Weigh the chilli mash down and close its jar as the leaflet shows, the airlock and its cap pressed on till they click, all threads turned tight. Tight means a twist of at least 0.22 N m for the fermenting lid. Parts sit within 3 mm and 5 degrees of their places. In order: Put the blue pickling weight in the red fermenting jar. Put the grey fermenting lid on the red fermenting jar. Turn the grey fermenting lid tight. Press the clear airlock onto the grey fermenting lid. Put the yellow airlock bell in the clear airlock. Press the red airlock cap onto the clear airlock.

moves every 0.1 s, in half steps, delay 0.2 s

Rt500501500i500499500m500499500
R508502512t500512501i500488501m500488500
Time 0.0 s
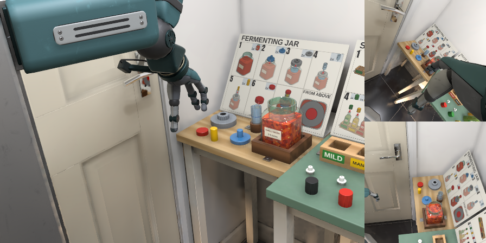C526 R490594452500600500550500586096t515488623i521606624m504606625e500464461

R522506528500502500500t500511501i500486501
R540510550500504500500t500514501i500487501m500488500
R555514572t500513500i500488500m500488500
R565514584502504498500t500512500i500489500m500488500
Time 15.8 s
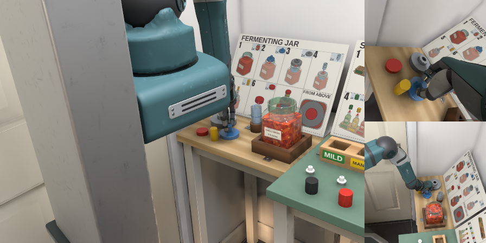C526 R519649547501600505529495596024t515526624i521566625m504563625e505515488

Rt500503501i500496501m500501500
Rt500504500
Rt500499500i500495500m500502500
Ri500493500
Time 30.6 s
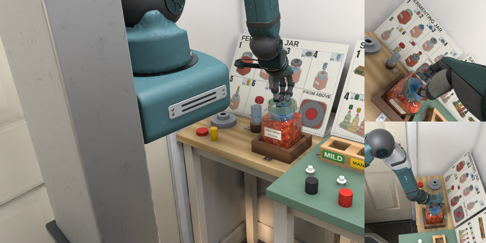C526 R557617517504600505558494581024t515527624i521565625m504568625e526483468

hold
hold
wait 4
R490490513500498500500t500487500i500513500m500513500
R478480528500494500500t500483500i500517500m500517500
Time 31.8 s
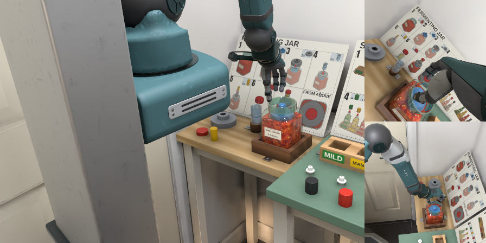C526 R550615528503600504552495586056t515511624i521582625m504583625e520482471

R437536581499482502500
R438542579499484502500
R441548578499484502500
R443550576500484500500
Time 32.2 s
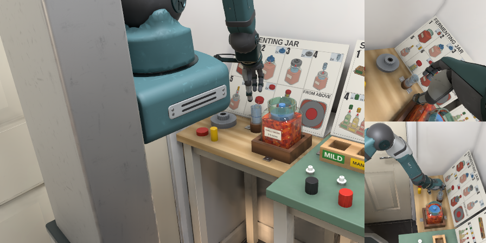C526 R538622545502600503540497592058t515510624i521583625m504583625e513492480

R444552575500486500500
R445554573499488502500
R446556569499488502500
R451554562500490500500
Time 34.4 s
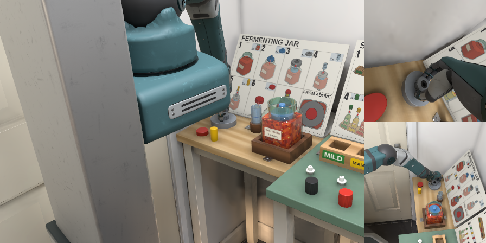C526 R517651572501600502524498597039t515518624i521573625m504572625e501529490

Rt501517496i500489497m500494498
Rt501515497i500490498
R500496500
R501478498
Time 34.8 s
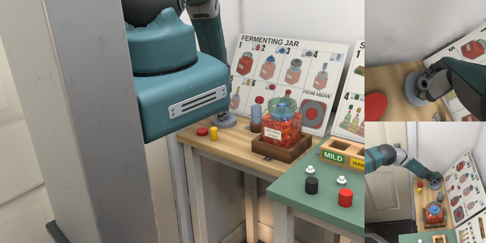C526 R517651572501600502524498597035t515522624i521571625m504572625e501529490

R504456495500502500500
R513430484500504500500
R523414468500506500500t501517496i499489497
R534410453500508500500
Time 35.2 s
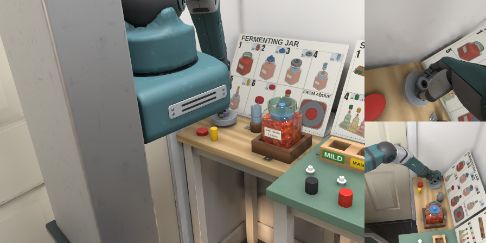C526 R518644572500600502524498597035t515521624i521571625m504572625e502520490

R542416444497510501500t501520495i499487497m501493498
R547422437497510501500t502522494i500486496
R551428432498512499500t502524494i500485496m501492498
R555436427498514499500m500492498
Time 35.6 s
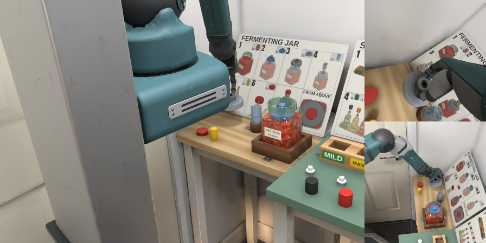C526 R525626561500600502531498595035t515521624i521571625m504572625e506498485

R557440424497514501500
R560446421497516501500
R562450419498516499500
R564456416498518499500
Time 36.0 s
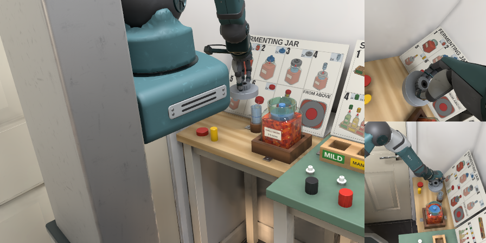C526 R536612546501600502540498592035t515522624i522571625m504572625e512482476

R565464414500520500500
R564478416500520500500
R559492422498518499500
R544512444497512501500
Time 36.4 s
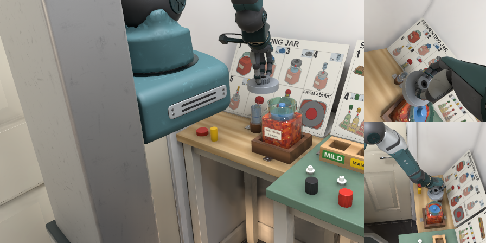C526 R549603528501600503552497585035t515522624i522571625m504572625e518472466

R525524469498506499500
R512518486t502520495i499488497m500493498
R507506494500502500500t502515497i499491498m500494499
hold
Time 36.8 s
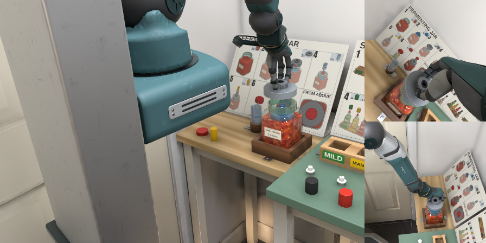C526 R556606518501600502559498581035t515522624i522571625m504572625e522473464

hold
R500512500498498499500
R499524502496496499500
R499526502
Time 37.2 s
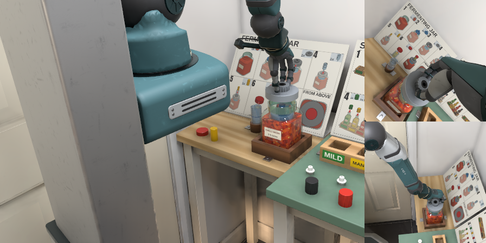C526 R557607518501600502559498581035t515521624i521571625m504572625e522474464

R500524500501498498500
R501522498
R501518498
R500510500
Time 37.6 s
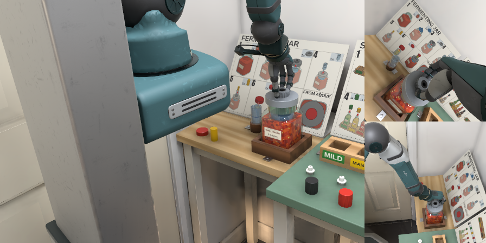C526 R557612518502600500557498582035t515521624i521571625m504572625e524478466

hold
Rt501516496
Rt501519496i499489498m501494498
Rt501515497i499491498m501495498
Rt500505499i500497499m500498499
R500500500t500499500i500501500m499501500
Rt500497500i500503500m499503500
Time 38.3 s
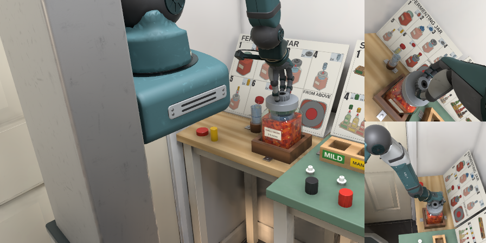C526 R557614518502600501557498582037t515520624i521572625m504573625e524479467

R500498500t500495500i500505500m500505500
R502494501506500496500t500483500i500517500m500517500
R504490501512502492500t500473500i500527501m501524501
R509490506517502490500t500473499i500525500m500527500
R513490510520504489500
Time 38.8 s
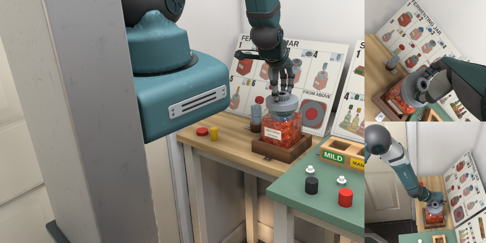C526 R558613518505600505558493582070t515504625i521589626m504588626e524479466

R513492510520504489500i500506498m500509499
R510494506517502490500
R503504503
R496516505
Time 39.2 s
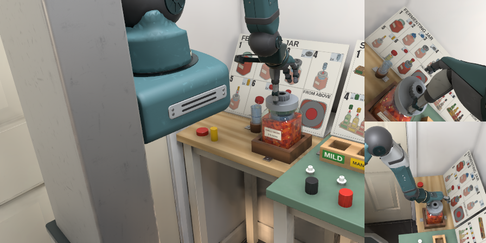C526 R560611521513597518558477578096t515488623i521603625m504606625e525481467

R488514513501496498500
R481512520501494498500t502502501
R480512533503492499500
R484510545503492499500t505504502
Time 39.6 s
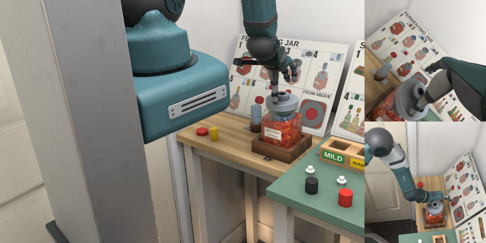C526 R558612523514597519556477580096t512485622i521602625m504606625e524483469

R494508552503494499500
R508508551t505508503
R521508545t503510504
R533508537t501511504
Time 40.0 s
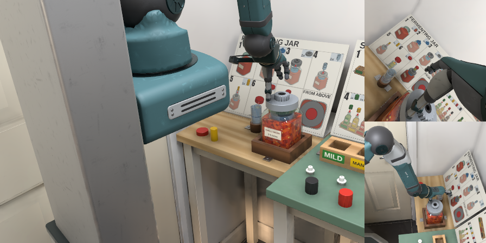C526 R557612533512597519553477582096t517482621i521602625m504606625e522485471

R544510524503504497500t499511504
R552510510503506497500t497511503
R552510495503508497500t495510503
R551510482503508497500t493508502
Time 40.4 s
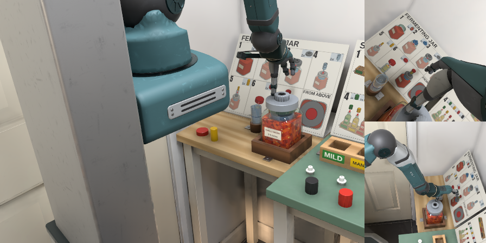C526 R566612538513597519555477580096t521488623i521602625m504606625e525488472

R543510468503510499500t493505501
R534512458501510498500
R520512450501508496500t494501500
R506512447501506496500t494499499
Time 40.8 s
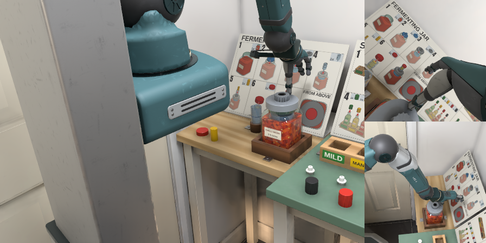C526 R575612532513597518561478576095t517494625i521602625m504606625e529488468

R492514449t495497499
R479514455t497495498
R465512464t497495498
R457512474501496498500t498495498
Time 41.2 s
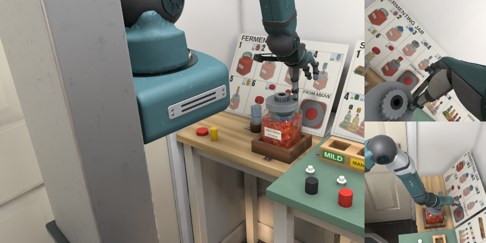C526 R574612522515597518563477574096t514493624i521602625m504606625e531485466

R451512489501492496500t498494498
R447514503501490498500t498493498
R448514518501490498500t499492498
R451514530503488499500t501491497
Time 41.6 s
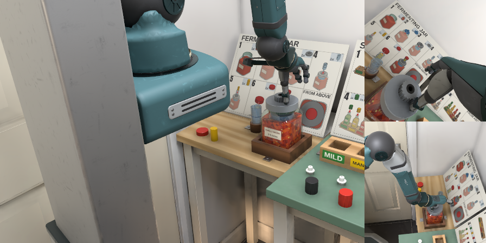C526 R564612520514597518560477577096t512493624i521602625m504606625e527483467

R463512539503490499500t503491497
R474512543501490498500t506492498
R490510548t508495499
R507508548503496499500t509498500
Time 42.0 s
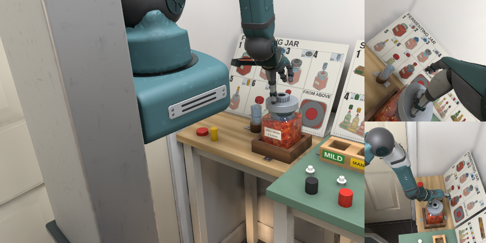C526 R557613528513597519553477581096t508484621i521603625m504606625e523484471

R522506543503500499500t510502502
R533506535503504499500t508506503
R545506522503506499500t507509504
R552506510503508499500t504511505
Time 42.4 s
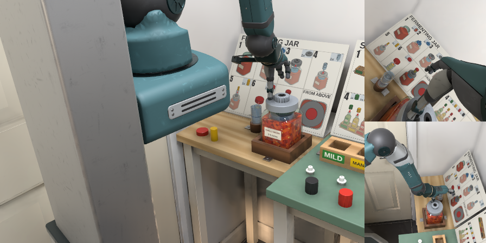C526 R561613537513597519553477582096t517478619i521603625m504606625e523488472

R552508495503510499500t501512505
R549506485503510499500t499512504
R531490487t495512504
R513472494t494510503
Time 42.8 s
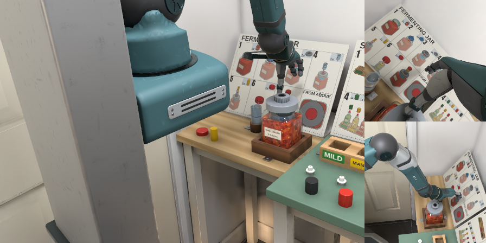C526 R571613536513598518558478578096t523485622i521603625m504606625e527489471

R498466495499496493500t495503501
R490470487496490490500t497496499
R483484483490484487500t498495498
R478498478485480483500t499496499
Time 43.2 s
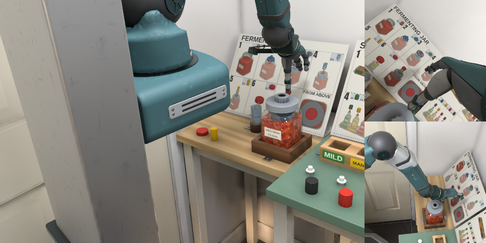C526 R571607534517597517555476580096t516492624i521603625m504606625e526484468

R476508475481476482500
R472510474482474480500
R473510472482474480500
R473512472482474480500
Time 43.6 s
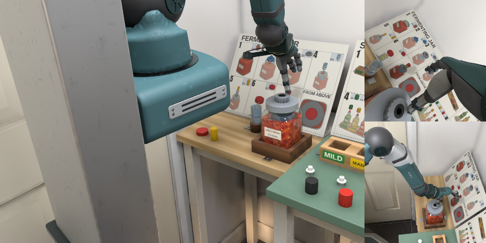C526 R567608529528596509537481591096t515488623i521603625m504606625e524481468

R473516472481474482500
R473518472481474482500
R473518472482474480500
R474520472484476481500
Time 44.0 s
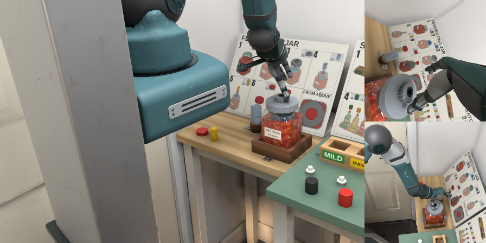C526 R561611523540591503516490598096t515488623i521603625m504606625e523481469

R481522477486480486500
R486526486491486490500
R492532493495492496500
R497534497498498499500
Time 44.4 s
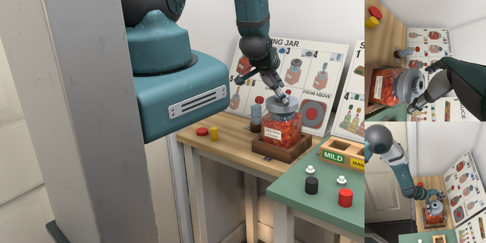C526 R557615518550586501500498600096t515488623i521603625m504606625e522483470

R500522500
hold
hold
Ri500503499
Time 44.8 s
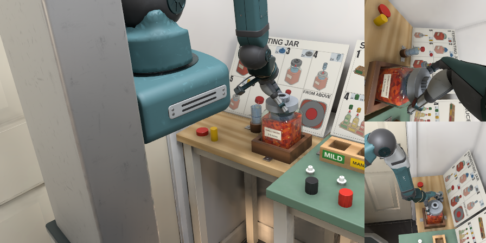C526 R557620518551586501499499600096t515488623i521604625m504606625e523487472

Rt500509501i500501500m500495500
hold
Rt500508501m500495500
R500500500t500500501i500501500m500495500
Rm500495500
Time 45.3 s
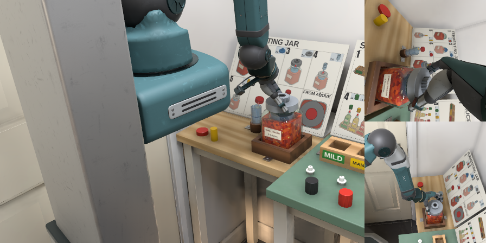C526 R557620518550586501499499600095t515494624i521605625m504602625e523487472

Rm500495500
Rt500506501i500497501m500499500
Rt500517503i499491502m500496500
Rt501527503i499485503m500493500
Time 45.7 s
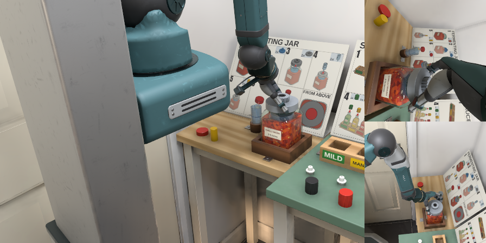C526 R557620518550586501499499600095t515491624i521604625m504598625e523487472

R500500500t501529502i499484503m500490500
hold
Ri499486503
R503500499501502503500
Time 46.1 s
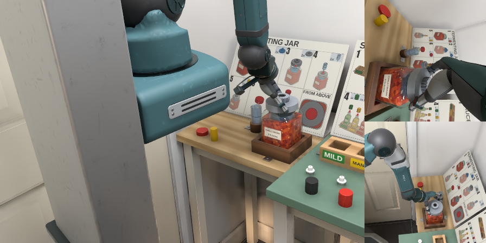C526 R557620518550586501499499600090t515494625i522601626m504597625e523487472

R503500499502510512500t501529502
R504498500503520520500
R506498500503524525500
R506500500503526525500
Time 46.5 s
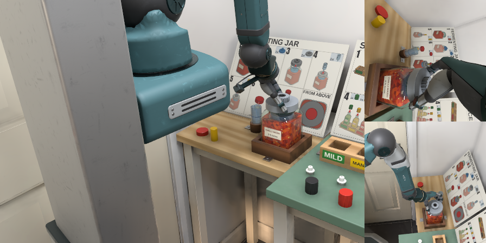C526 R557620518544590498507498600088t515495625i522600626m504597625e523486471

R507498499503526525500
R507500499504526523500
R509500499504526521500
R510500497505526519500
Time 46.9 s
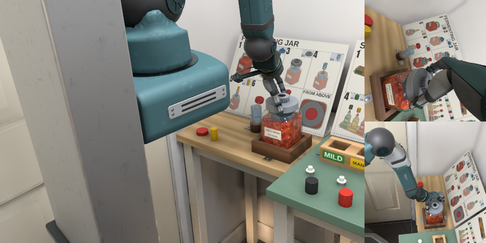C526 R557620518526596495526498597088t515496625i522600626m503598625e524484470

R508500497505526519500
R508500497505526519500
R509500495506526517500t503526502i497487502m501489501
R509500495509526516500
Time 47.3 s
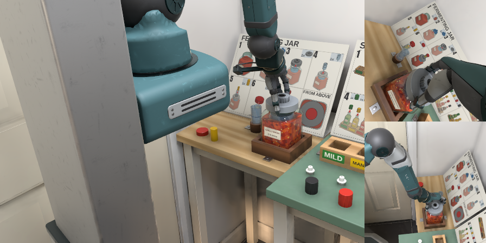C526 R557620518512599496544498590088t513496625i523600626m504599625e525484469

R509500493509528516500
R510502491508528518500t505527502i496488502
R508502490509528516500
R508502490510528517500
